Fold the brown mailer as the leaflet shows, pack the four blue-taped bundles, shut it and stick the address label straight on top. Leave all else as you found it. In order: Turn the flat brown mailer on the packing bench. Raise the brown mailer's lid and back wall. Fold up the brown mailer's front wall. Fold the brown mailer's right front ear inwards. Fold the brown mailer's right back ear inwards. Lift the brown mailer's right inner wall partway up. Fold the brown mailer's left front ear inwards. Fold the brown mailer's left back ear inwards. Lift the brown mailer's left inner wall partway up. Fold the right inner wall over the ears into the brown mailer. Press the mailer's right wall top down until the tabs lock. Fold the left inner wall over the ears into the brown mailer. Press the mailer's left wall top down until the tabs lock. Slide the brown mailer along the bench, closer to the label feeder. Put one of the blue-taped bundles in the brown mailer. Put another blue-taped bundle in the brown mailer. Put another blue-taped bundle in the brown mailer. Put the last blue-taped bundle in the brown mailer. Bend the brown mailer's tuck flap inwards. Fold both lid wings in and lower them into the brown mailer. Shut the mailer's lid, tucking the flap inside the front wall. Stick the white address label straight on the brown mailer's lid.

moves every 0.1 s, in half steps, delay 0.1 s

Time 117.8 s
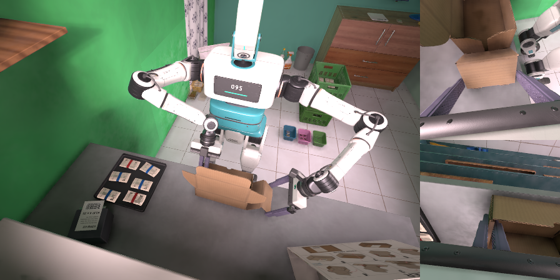C549 R494712377487589457596500472009e437617419 L566714353449585515528500596123e653639393

hold
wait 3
L510490497497500490500
L517478495495500481500
L518470494493500477500
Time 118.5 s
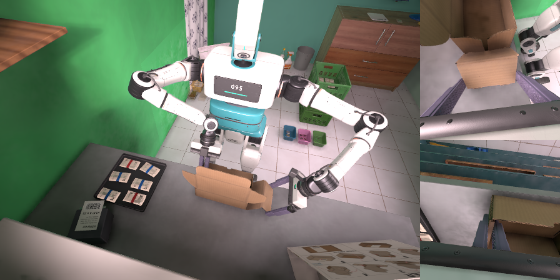C549 R494712377488589457596499472009e437617419 L568713352454588514528500596122e653638393

R496502502500500503500 L517466495493500477500
L514464496495500478500
L511462496495500478500
L505462497495500478500
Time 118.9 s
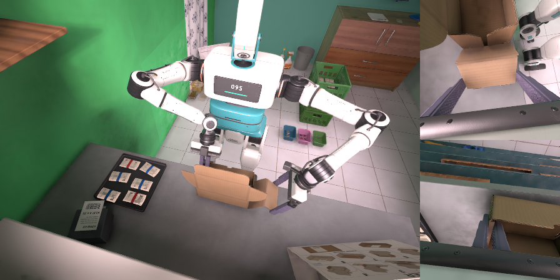C549 R495711377491589455596495472009e435617420 L570706351470595508528500596122e650634390

L501460498495500478500
L494462501495500478500
L490464503495500478500e465470473
L486464504495500478500
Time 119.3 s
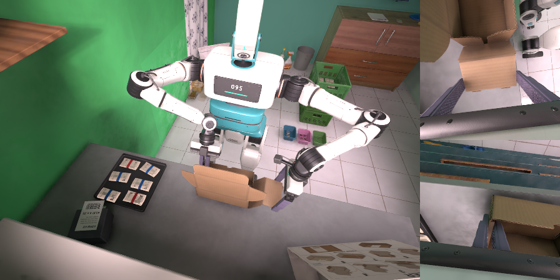C549 R495711377491589455596495472009e435617421 L570699351488599503528501596122e644629384

L483466505496500479510
L490476503499500489500
hold
hold
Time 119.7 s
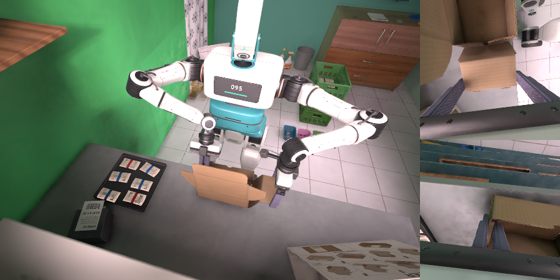C549 R494712377491589456596496472009e435617420 L567694352500600499528501596128e638625380

hold
hold
L500498500
L508478499500502500500
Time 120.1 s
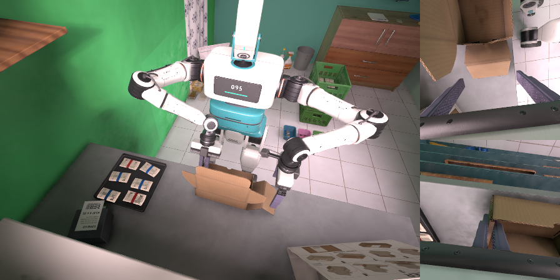C549 R494712377487589457596500472009e437617419 L567693352500600500528500596128e638625380

L517460495499506502500
L522466495492522507500
R500500500 L525484494487538510460
L525496494483552515460
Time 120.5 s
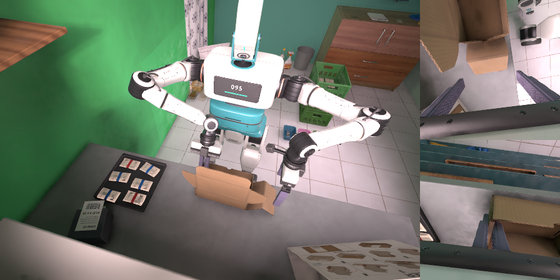C549 R494712377487589457596500472009e437617419 L571687351496600496539505592128e644625385

L525502494481560518460
L525504494482562519500
L525506494481562518500
L525506494479562519460
